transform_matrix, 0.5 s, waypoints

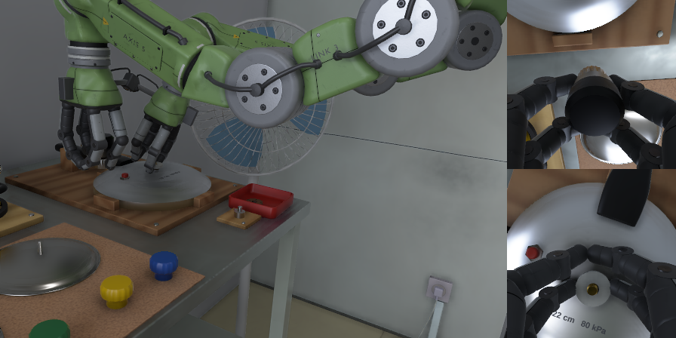R 608 85 60, 36 13 -93, 35 -94 0, 0, tips 18 -10 143, 18 4 142, -18 22 147, -18 -20 146. L 577 246 97, 0 0 -100, -99 10 0, 19, tips 18 18 145, 18 -17 145, -18 -5 140, -18 5 141. Base. Camera 38 738 321, 44 -85 -30, -88 -48 8
right matrix: 0.868 0.346 0.355 0.608 0.322 -0.938 0.128 0.085 0.378 0.003 -0.926 0.060; gripper: 0.000; thumb: 0.018 -0.010 0.143; index: 0.018 0.004 0.142; middle: -0.018 0.022 0.147; ring: -0.018 -0.020 0.146
left matrix: -0.101 -0.995 -0.004 0.577 -0.995 0.101 -0.001 0.246 0.001 0.004 -1.000 0.097; gripper: 0.019; thumb: 0.018 0.018 0.145; index: 0.018 -0.017 0.145; middle: -0.018 -0.005 0.140; ring: -0.018 0.005 0.141
base: 0.000 0.000 0.000

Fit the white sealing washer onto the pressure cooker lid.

right matrix: 0.870 0.346 0.351 0.607 0.323 -0.938 0.127 0.085 0.373 0.003 -0.928 0.059; thumb: 0.018 -0.011 0.144; index: 0.018 0.006 0.142; middle: -0.018 0.006 0.142; ring: -0.018 -0.005 0.142
left matrix: -0.101 -0.995 -0.005 0.577 -0.995 0.101 -0.001 0.247 0.001 0.005 -1.000 0.098; gripper: 0.004; thumb: 0.019 -0.015 0.127; index: 0.016 0.029 0.113; middle: -0.018 0.026 0.118; ring: -0.018 -0.026 0.118
